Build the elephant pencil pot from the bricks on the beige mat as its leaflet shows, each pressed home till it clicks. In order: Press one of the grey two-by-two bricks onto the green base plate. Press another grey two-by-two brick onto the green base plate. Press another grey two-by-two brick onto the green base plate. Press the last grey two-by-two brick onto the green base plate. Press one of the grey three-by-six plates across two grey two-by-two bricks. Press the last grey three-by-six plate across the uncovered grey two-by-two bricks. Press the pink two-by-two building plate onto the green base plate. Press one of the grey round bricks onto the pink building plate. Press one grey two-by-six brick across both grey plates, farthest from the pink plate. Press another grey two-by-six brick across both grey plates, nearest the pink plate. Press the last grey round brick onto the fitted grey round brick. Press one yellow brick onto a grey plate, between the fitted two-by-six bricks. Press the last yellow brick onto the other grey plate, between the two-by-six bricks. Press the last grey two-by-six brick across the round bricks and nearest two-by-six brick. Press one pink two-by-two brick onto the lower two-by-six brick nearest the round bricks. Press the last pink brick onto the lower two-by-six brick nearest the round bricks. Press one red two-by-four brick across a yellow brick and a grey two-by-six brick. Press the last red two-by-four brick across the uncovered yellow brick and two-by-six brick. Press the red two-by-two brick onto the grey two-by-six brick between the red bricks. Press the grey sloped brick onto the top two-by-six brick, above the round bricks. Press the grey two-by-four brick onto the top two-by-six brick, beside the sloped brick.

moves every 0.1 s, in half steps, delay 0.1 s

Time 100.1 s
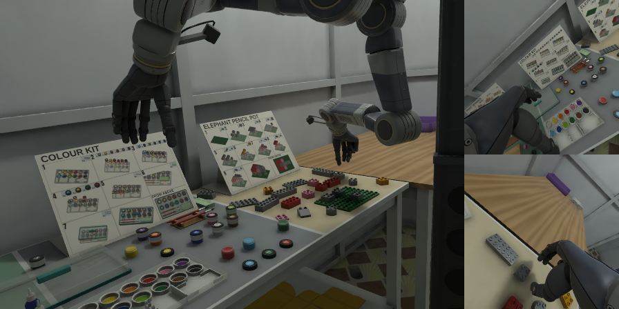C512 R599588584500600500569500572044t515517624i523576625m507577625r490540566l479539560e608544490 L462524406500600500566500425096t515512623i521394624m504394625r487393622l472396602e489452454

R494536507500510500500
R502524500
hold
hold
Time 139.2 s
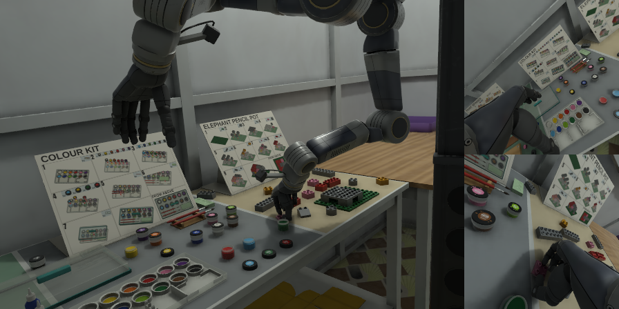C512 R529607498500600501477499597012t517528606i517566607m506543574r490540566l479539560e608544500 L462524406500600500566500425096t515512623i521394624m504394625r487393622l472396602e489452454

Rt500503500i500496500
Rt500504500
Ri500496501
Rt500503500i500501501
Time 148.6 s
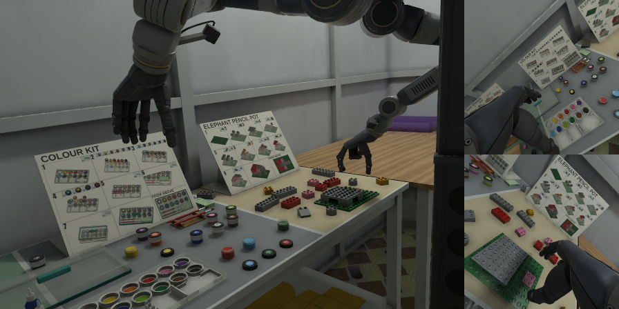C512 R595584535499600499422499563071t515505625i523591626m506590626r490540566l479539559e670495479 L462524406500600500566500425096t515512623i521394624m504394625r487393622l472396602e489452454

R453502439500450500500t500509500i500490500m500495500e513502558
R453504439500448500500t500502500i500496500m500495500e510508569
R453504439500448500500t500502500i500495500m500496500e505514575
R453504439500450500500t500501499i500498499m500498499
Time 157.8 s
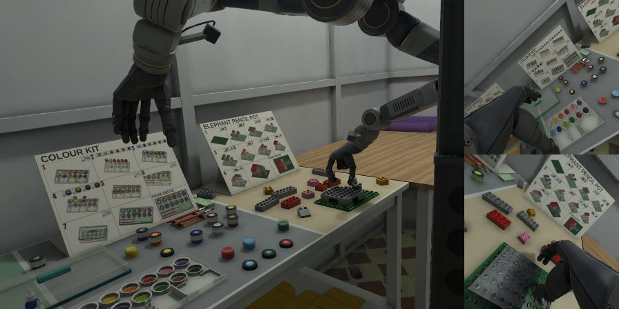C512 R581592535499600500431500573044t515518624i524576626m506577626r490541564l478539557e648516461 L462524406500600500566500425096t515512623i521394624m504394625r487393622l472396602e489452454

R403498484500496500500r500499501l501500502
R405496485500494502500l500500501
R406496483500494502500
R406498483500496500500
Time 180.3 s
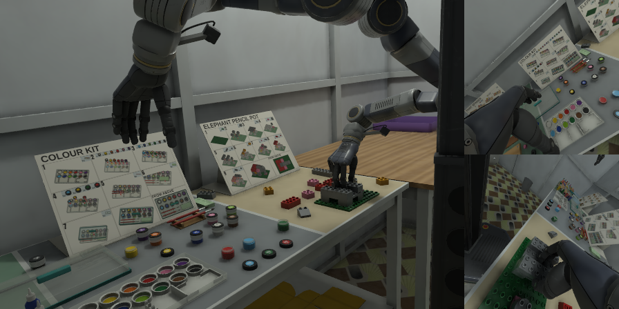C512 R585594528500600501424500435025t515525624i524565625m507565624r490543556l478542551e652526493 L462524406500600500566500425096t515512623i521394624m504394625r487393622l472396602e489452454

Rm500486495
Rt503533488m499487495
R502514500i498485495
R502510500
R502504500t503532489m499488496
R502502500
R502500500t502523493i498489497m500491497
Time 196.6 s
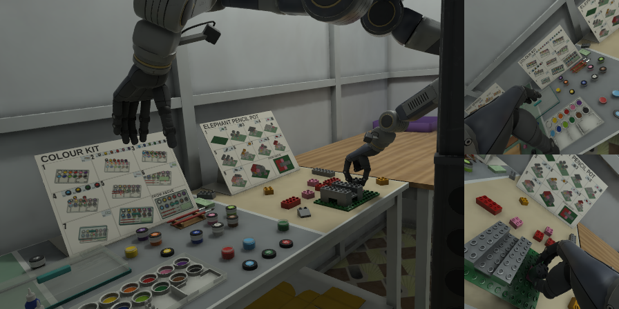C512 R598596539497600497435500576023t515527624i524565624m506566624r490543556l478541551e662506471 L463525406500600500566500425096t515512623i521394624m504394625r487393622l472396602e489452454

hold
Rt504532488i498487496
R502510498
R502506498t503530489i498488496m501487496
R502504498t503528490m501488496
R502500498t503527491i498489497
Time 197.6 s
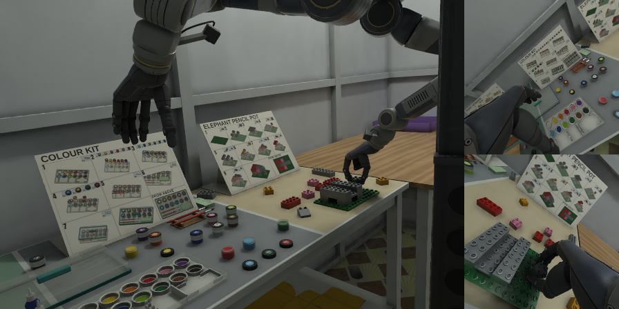C512 R598594538497600496435501576024t516527624i524566625m506566625r490543556l478541551e662505470 L462524406500600500566500425096t515512623i521394624m504394625r487393622l472396602e489452454

Rt502523493i498490497
Rt502522493
hold
hold
R500498498
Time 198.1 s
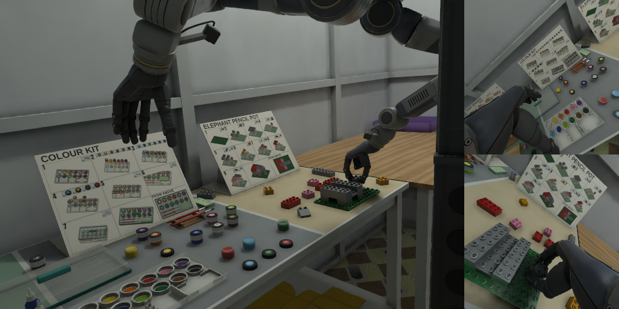C512 R598594538497600496435501576024t515527624i524566625m505566624r490543556l478541551e662505470 L462524406500600500566500425096t515512623i521394624m504394625r487393622l472396602e489452454

Rt502524492
hold
hold
R502502500
R502506500
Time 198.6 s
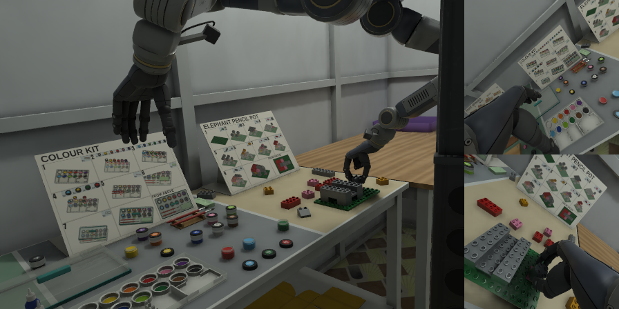C512 R598594538497600496435501576024t515527624i524566625m505566624r490543556l478541551e662505470 L462525406500600500566500425096t515512623i521394624m504394625r487393622l472396602e489452454

R502508500
R500508498
R500506498
R502504498t501519495i499491498m500491497
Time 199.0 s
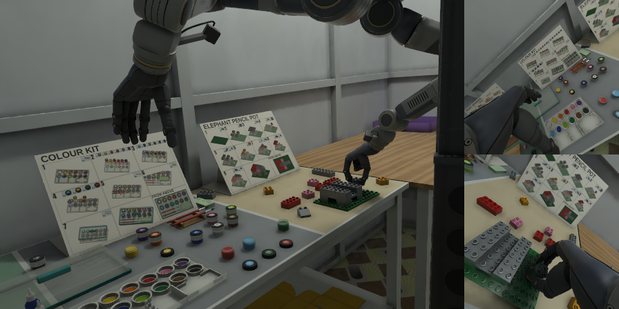C512 R598595538497600496435501576024t515527624i524566625m505566624r490543556l478541551e662506470 L462524406500600500566500425096t515512623i521394624m504394625r487393622l472396602e489452454

Rt500507498i500497499m500496499
Rt500499500i500501500m500501500
Rt500498500i500502500m500502500
Rt500497500i500503500m500503500
R502502498t500496500i500504500m500504500
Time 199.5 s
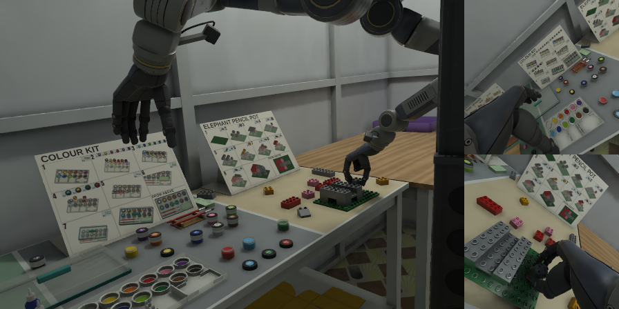C512 R598596538497600496435501576027t515525624i524567625m505568625r490543556l478541551e662506470 L462525406500600500566500425096t515512623i521394624m504394625r487393622l472396602e489452454

Rt500494500i500506500m500506500r500500503l501498502
Rt500496500i500504500m501504500r500500504l500498505
Rr501496505l500499504
Rr500498505l500499503
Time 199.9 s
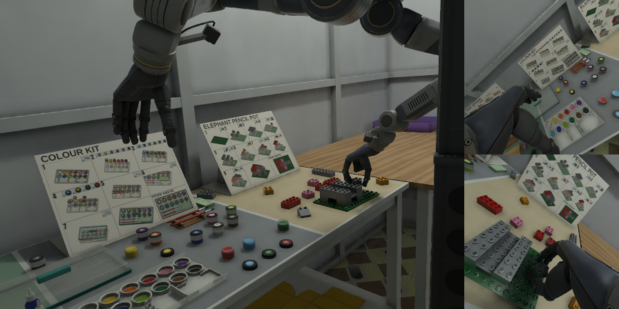C512 R598596538497600496435501576038t515520624i524573625m505574625r490543559l479540553e662506470 L462525406500600500566500425096t515512623i521394624m504394625r487393622l472396602e489452454

Rr500500503
Rr500501503l501500502
Rr500500502l501500502
hold
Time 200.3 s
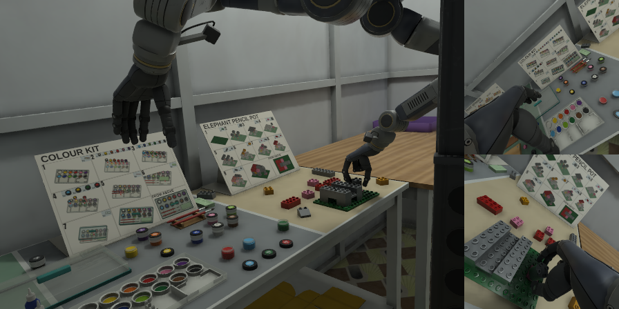C512 R598596538497600496435501576039t515520624i524573625m506574625r490541564l479539557e662506470 L462525406500600500566500425096t515512623i521394624m504394625r487393622l472396602e489452454

Rr500499501l500500502
R502498500t500498500i500503500m500502500r500499501
R509480506500504500500
R522460513500510498500r500500501
R547464528502522498500
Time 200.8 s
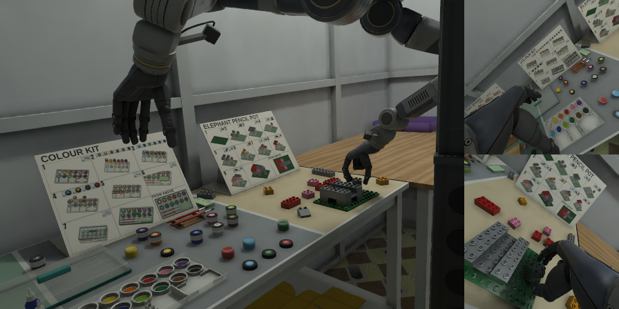C512 R599593540497600496437501577043t515518624i524576625m506576625r490540566l478539559e662505470 L462525406500600500566500425096t515512623i521394624m504394625r487393622l472396602e489452454

R570480547502536498500
R583494556502544498500
R585502556503544496500
R579508551501540496500
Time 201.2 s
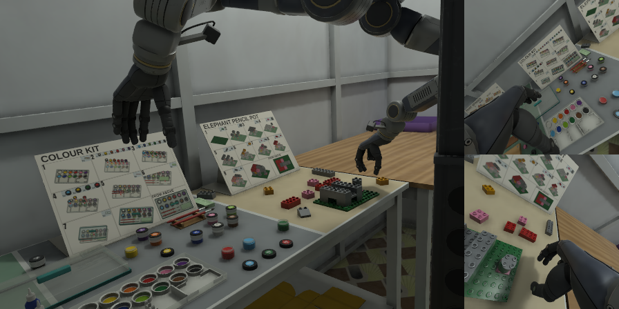C512 R614589550498600499460500592043t515518624i524576625m506576625r490540566l478539559e659505464 L462525406500600500566500425096t515512623i521394624m504394625r487393622l472396602e489452454

R570512547501536496500
R551520533502526498500
R529526518502514498500
R513520507500506498500
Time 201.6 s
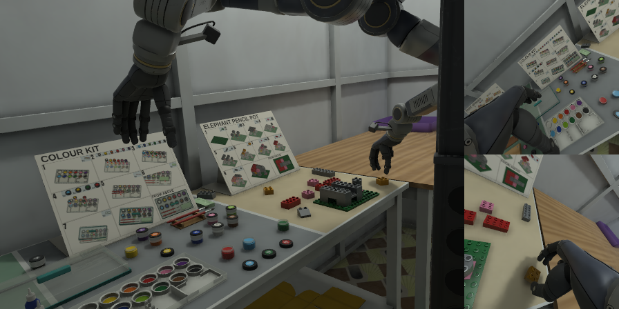C512 R628594559499600500483500598043t515518624i524576625m506576625r490540566l478539559e651515463 L462525406500600500566500425096t515512623i521394624m504394625r487393622l472396602e489452454

hold
hold
hold
R502516500
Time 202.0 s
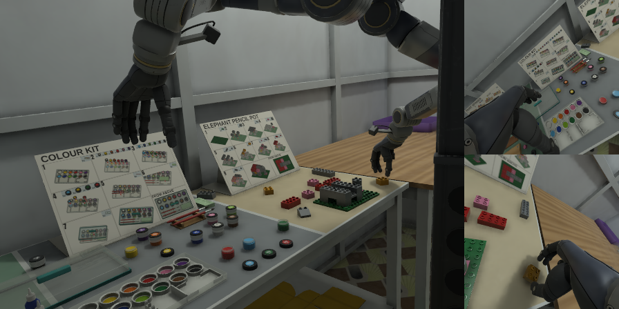C512 R628595559500600499484501599043t515518624i524576625m506576625r490540566l478539559e650515463 L462525406500600500566500425096t515512623i521394624m504394625r487393622l472396602e489452454

R504532501
R502536498
R502528498t500504500i500496500m500497500
R502516498t500512500i500488500m500489500
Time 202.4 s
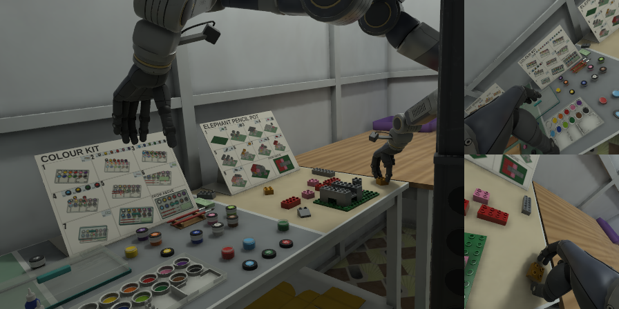C512 R628601559500600499483501599043t515518624i524576625m506576625r490540566l478539559e650517465 L462525406500600500566500425096t515512623i521394624m504394625r487393622l472396602e489452454

hold
Rt500502500i499499500m500499500
Rt501514496i498495498m500496498r500500498l501500499
Rt503528490i498489496m500490495r500500497l501500497
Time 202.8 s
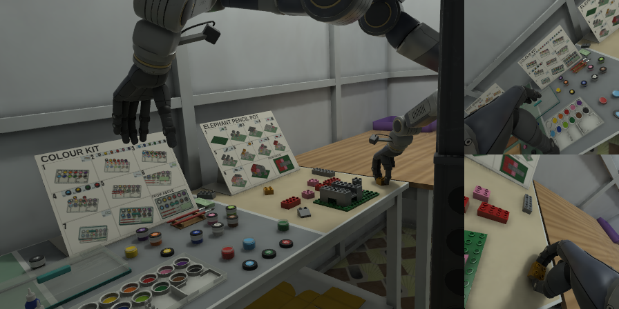C512 R628602559500600500483500599029t515526624i523569625m506569625r490540566l479539559e649518465 L462525406500600500566500425096t515512623i521394624m504394625r487393622l472396602e489452454

Rt504535485i498482494m499484493
Rt504532487r500500497
R500498500t504533486i498480494m499482493r500500497l501500498
R500490500l501501498
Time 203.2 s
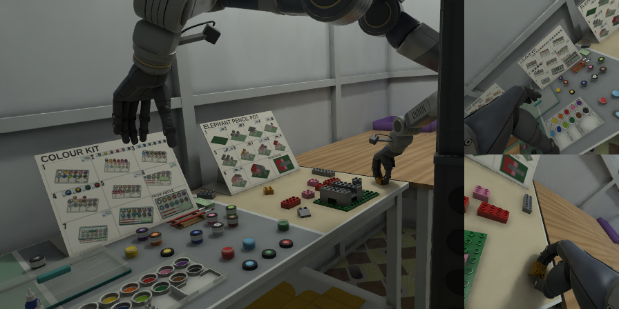C512 R628602559500600500483500599025t515528623i523569625m506569624r490540562l479539556e649518465 L462525406500600500566500425096t515512623i521394624m504394625r487393622l472396602e489452454

R502480500r500500497l500500498
R502466498t504533486i498482494m500483494l500500498
R496454499t503532487m500484494r500501497l500500498
R474442507489490502500t503531488i498483495m500485494l500501498
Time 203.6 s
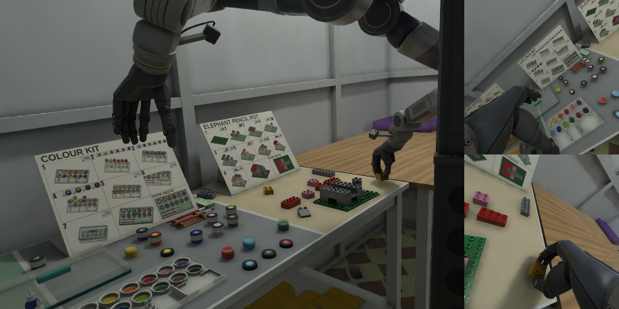C512 R628596559500600500483500599025t515528624i524568625m506568625r490540559l479540554e650516464 L462525406500600500566500425096t515512623i521394624m504394625r487393622l472396602e489452454

R448434514479482504500t503529488i498484495m499485494r500501498
R426440514475478503500t503528489r499501498l500501499
R413448507475480501500t503528490i498485496m499486495l500501499
R409454488484488497500t503527490r500501499
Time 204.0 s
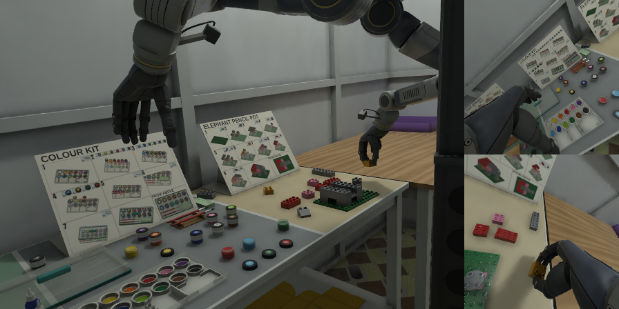C512 R615583561499599485471514595026t515528624i524568625m506568625r490541557l479541552e655516472 L463524406500600500566500425096t515512623i521394624m504394625r487393622l472396602e489452454

R408458469496498491500i498486496r500502499l500501499
R412464452504498491500
R416470442509494494500t503526491m499487495e491506494
R421480435513484498500e508488489
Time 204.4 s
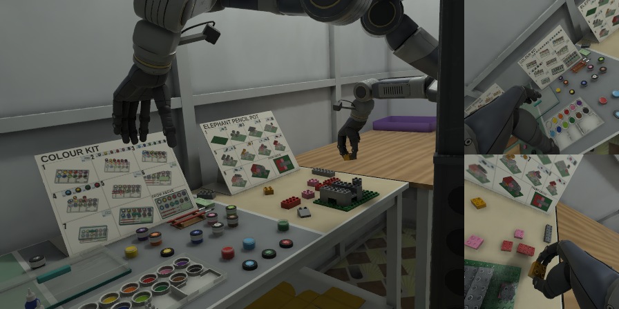C512 R596575554506598483468518593026t515528624i524568625m507569625r490543556l478542551e651523477 L462525406500600500566500425096t515512623i521394624m504394625r487393622l472396602e489452454

R427492428514474501500e521476486
R434506423515466505500
R445520421514462509500
R459540430510466512500
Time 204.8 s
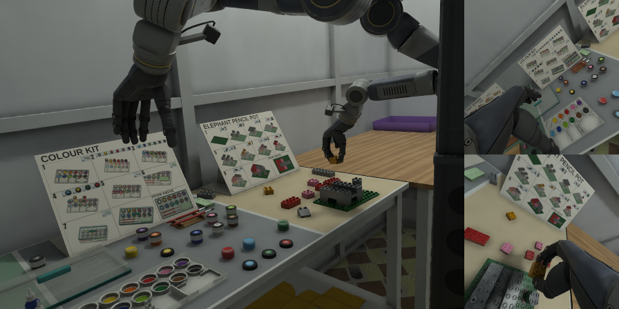C512 R580574538506600496449507586026t515527624i524568625m507568625r490543556l478542551e655518475 L462524406500600500566500425096t515512623i521394624m504394625r487393622l472396602e489452454

R476554446505474513500
R490556469502484509500
R500548490
R502526500
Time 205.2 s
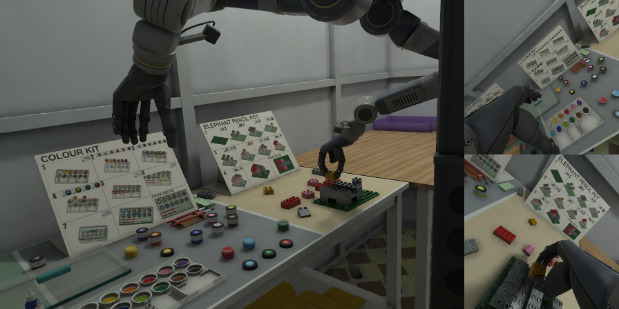C512 R575585529500600500435500576026t515527624i524568625m507568625r490543556l478542551e658512472 L462525406500600500566500425096t515512623i521394624m504394625r487393622l472396602e489452454

Rt504527490m499486495
R502500498
hold
hold
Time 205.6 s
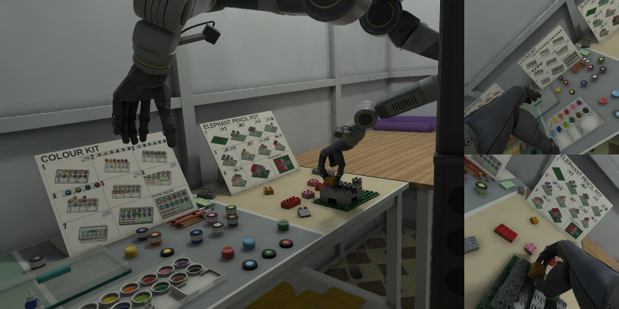C512 R575587529500600500435500576026t515527624i524568625m506568625r490543556l478542551e657513472 L462525406500600500566500425096t515512623i521394624m504394625r487393622l472396602e489452454

hold
hold
R502500500
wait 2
R502500500
R504502503500502502500
R505504505494502509500
R507506504489500516500
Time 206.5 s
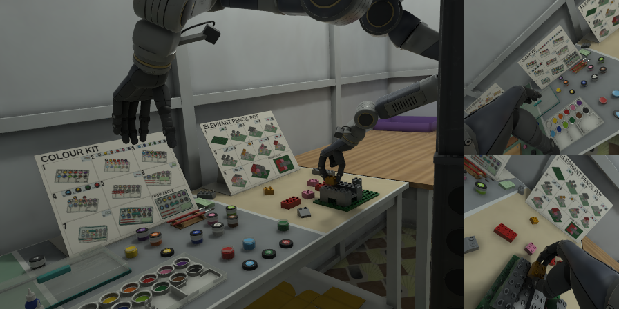C512 R575588529499600500436500577026t515527624i524568625m506568625r490543556l478542551e657513472 L462525406500600500566500425096t515512623i521394624m504394625r487393622l472396602e489452454

R505508503491500513500
R504508503
hold
R504502499
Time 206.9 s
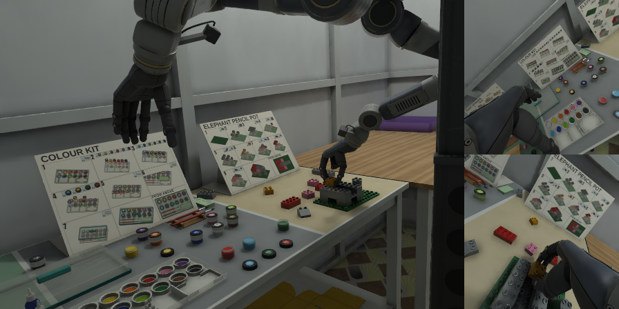C512 R575589530491599494436499577026t515527624i524568625m506568625r490543556l478542551e661511477 L463524406500600500566500425096t515512623i521394624m504394625r487393622l472396602e489452454

R502502498503500495500
R500502498508500489500
R496502497510500490500
R498502498507500493500
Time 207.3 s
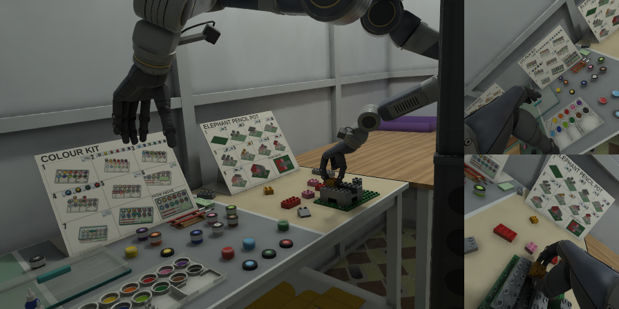C512 R575590530495600497436499577026t516527624i524568625m506568625r490543556l478542551e659513474 L462525406500600500566500425096t515512623i521394624m504394625r487393622l472396602e489452454

R500502498503500496500
Rt502527490
hold
hold
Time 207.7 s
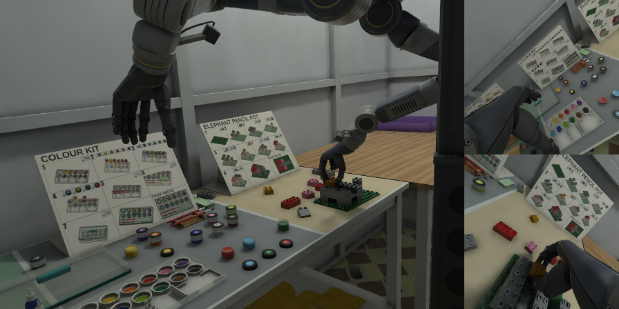C512 R575590530499600500436499577026t515527624i524568625m506568625r490543556l478542551e656514471 L462525406500600500566500425096t515512623i521394624m504394625r487393622l472396602e489452454

R500504498
R500508498
R500508500
R502508500
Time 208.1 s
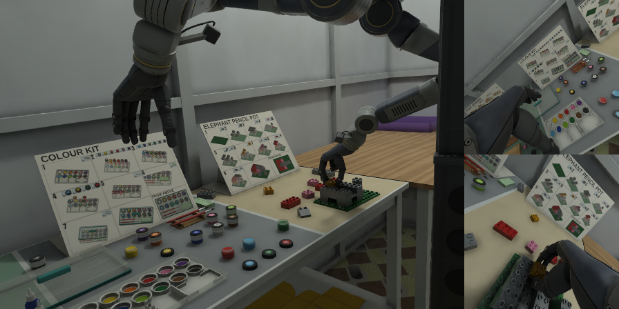C512 R575591530499600500436499577026t515527624i524568625m506568625r490543556l478542551e656514471 L462525406500600500566500425096t515512623i521394624m504394625r487393622l472396602e489452454

R502506498
R502506498
hold
R502506500
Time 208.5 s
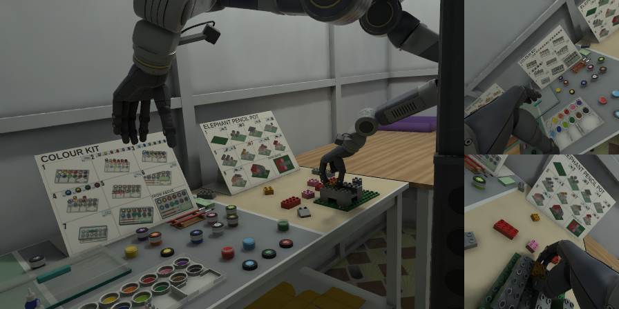C512 R575593530499600500436499577026t515527624i524568625m506568625r490543556l478542551e655515471 L462525406500600500566500425096t515512623i521394624m504394625r487393622l472396602e489452454

R502512500
R502518498
R502522498
R502522498
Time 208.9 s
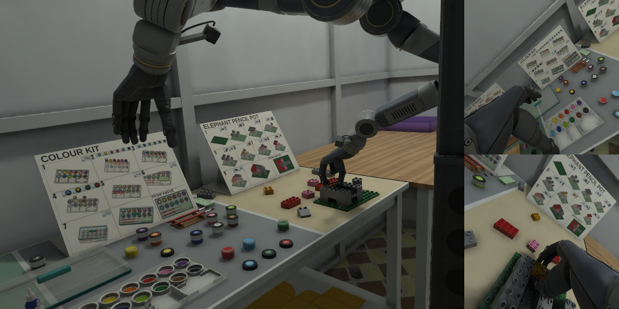C512 R575594530499600501436499577026t515527624i524568625m506568625r490543556l478542551e655516471 L462525406500600500566500425096t515512623i521394624m504394625r487393622l472396602e489452454

Rt504531488i498485495
R504522499t504534487i498484495m500485494
Rt504535486i498483495
hold
Rm499485494
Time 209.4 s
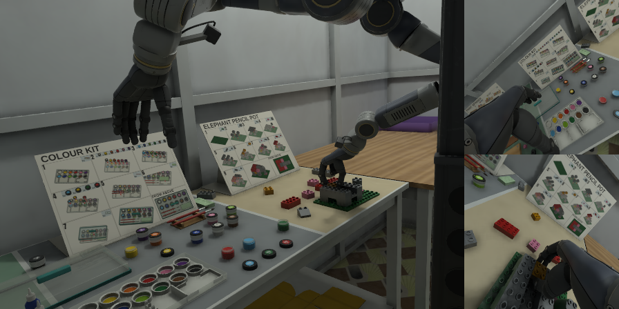C512 R575595530498600501436498577025t515527623i524567625m507567624r490543556l478542551e655516471 L463525406500600500566500425096t515512623i521394624m504394625r487393622l472396602e489452454

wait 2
R502514498
R502506498
R502504498t504534487
R502502498t503526491i498488496m499489496
R502500498t501509498i499496499m500496499
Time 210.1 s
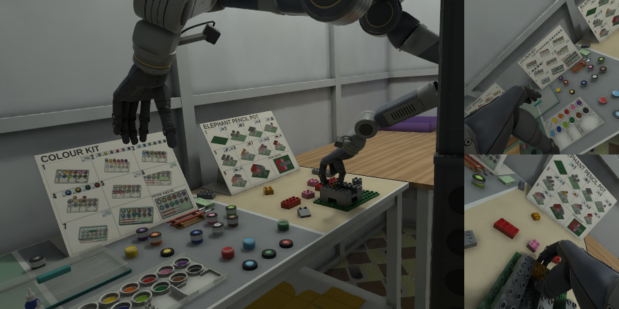C512 R575594530499600500436499577026t515527624i524567625m506568624r490543556l478542551e655516471 L462525406500600500566500425096t515512623i521394624m504394625r487393622l472396602e489452454

Rt500499500i500501500m500501500
Rt500498500i500502500m500502500
R502502498t500497500i500503500m500503500
Rt500496500i500504500m500504500
Rt500495500i500504500m500504500r500498504l500498504
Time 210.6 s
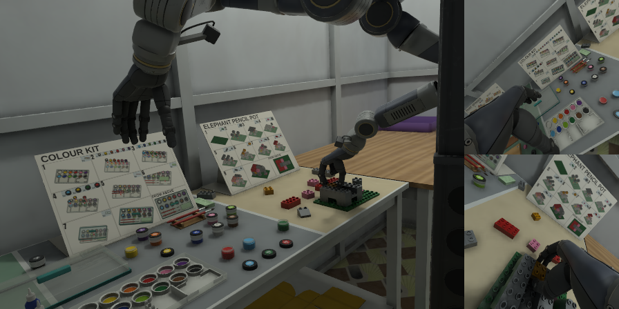C512 R575594530499600500436499577031t515524624i524570625m506570625r490543556l478542551e655516471 L462524406500600500566500425096t515512623i521394624m504394625r487393622l472396602e489452454

Rt500495500i500502500m500502500r500499504l500499503
R502496500t500494500i500503500m500503500r500498507l501498506
R495470503500496500500t500497500r500500504e514496519
R483448511500490500500r500500503l500500503e522498541
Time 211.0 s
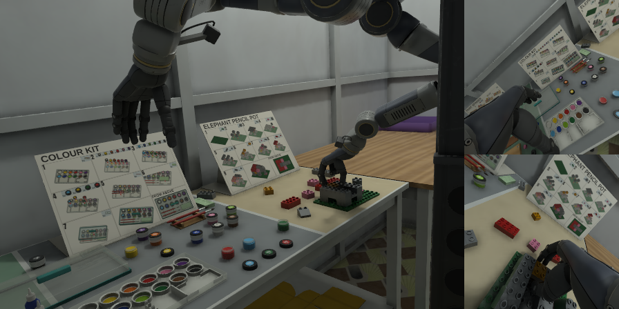C512 R575594530499600500436499577040t515519624i524574625m506574625r490541560l478540554e655515471 L462524406500600500566500425096t515512623i521394624m504394625r487393622l472396602e489452454

R455454530500474500500i500501500r500500502l500500502
R427470546500458498500m500501501r500500502l500500502
R410486553500450498500l501499502
R406496552500448500500r500500502
